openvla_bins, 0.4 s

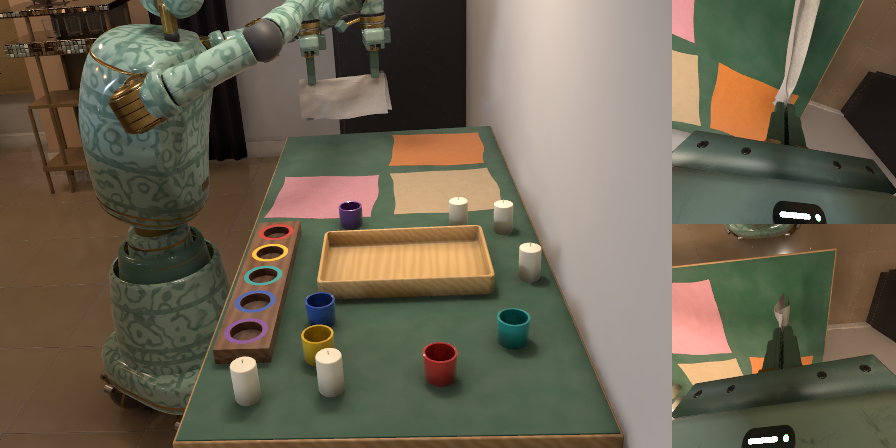R -65 -386 1864, 7 90 44, -8 -43 90, 2. L 104 -406 1871, 8 90 44, -6 -43 90, 2. Base. Camera 1467, -8 -90 -44

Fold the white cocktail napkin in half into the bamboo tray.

128 128 128 128 128 128 5 128 128 128 128 128 128 1 144 79 125
